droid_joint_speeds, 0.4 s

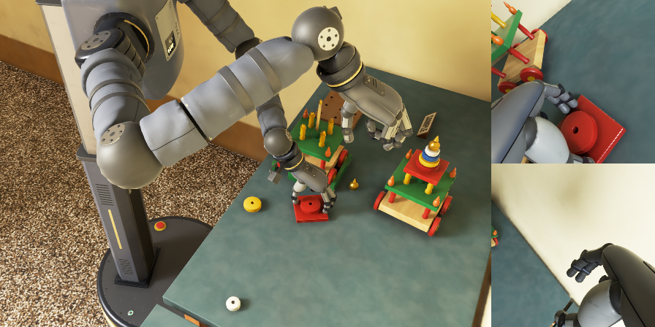R joints 111 66 -84 99 -98 82 -147, 559 -351 536, 0 0 -100, 100 0 0, 48, tips 15 16 124, 23 78 125, 6 79 125, -10 40 66, -21 39 59. L joints 39 5 -82 75 3 -65 74, 495 -76 29, 2 0 -100, -99 15 -2, 71, tips 14 -4 125, 24 -90 125, 7 -89 125, -10 -40 66, -21 -39 60. Torso joints 849. Base. Camera 447 -990 1101, -10 69 -71, 99 15 0

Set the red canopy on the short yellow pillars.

[0.00, 0.00, 0.00, 0.00, 0.00, 0.00, 0.00, 0.50, 0.000, 0.000, 0.000, 0.000, 0.000, 0.000, 0.000, 0.000, 0.000, 0.000, 0.000, 0.000, 0.000, 0.000, 0.000, 0.00, 0.00, 0.00, -0.01, 0.00, 0.01, 0.00, 0.46, 0.001, -0.024, 0.000, 0.000, 0.030, 0.000, 0.000, 0.030, 0.000, 0.000, 0.000, 0.000, 0.000, 0.000, 0.000, 0.000, 0.000, 0.000, 0.000]
